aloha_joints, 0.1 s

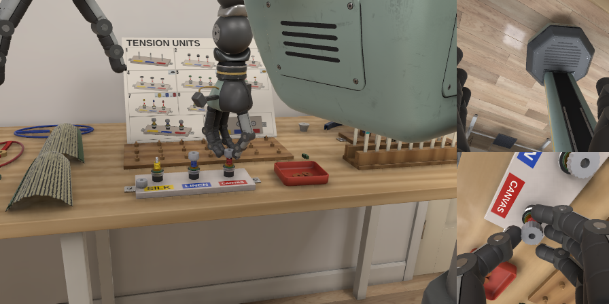R joints 97 26 -110 108 -71 0 158, 468 -103 74, -1 1 -100, 98 22 0, 21, tips 0 -19 145, 23 8 143, 0 19 147, -23 9 144. L joints 146 53 -123 140 -75 31 -99, 360 244 282, 0 0 -100, 0 -100 0, 126, tips 0 76 145, 23 -74 147, 0 -74 147, -23 -74 147. Torso joints 712. Base. Camera -178 380 356, 76 -56 -34, -59 -81 2
[2.553, 0.919, -2.153, 2.439, -1.305, 0.540, -1.719, 1.00, 0.000, 0.076, 0.145, 0.023, -0.074, 0.147, 0.000, -0.074, 0.147, -0.023, -0.074, 0.147, 1.685, 0.460, -1.923, 1.893, -1.247, 0.007, 2.764, 0.16, 0.000, -0.019, 0.145, 0.023, 0.008, 0.143, 0.000, 0.019, 0.147, -0.023, 0.009, 0.144, 0.712, 0.000, 0.000, 0.000]

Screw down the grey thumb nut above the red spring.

[2.563, 0.919, -2.148, 2.435, -1.311, 0.555, -1.722, 1.00, 0.000, 0.076, 0.145, 0.023, -0.074, 0.147, 0.000, -0.074, 0.147, -0.023, -0.074, 0.147, 1.729, 0.449, -1.964, 1.906, -1.215, 0.030, 2.311, 0.20, 0.000, -0.022, 0.144, 0.023, 0.015, 0.144, 0.000, 0.024, 0.147, -0.023, 0.016, 0.145, 0.708, 0.000, 0.000, 0.000]
